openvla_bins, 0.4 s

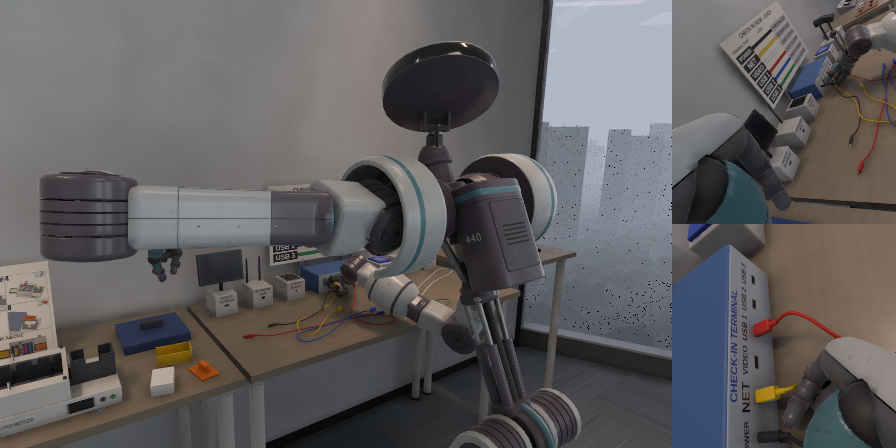R -31 264 1785, -78 24 58, 60 57 57, 7, tips 24 38 134, 27 77 135, 9 53 91. L -453 127 1153, 0 93 36, -31 34 -89, 9, tips 21 -37 153, 23 -79 155, 9 -54 93. Base. Camera 1425, 0 -98 -18

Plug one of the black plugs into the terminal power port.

146 112 108 128 128 128 26 128 130 127 128 129 128 127 128 129 128 128 128 128 128 128 20 128 128 128 128 128 128 128 128 128 128 128 128
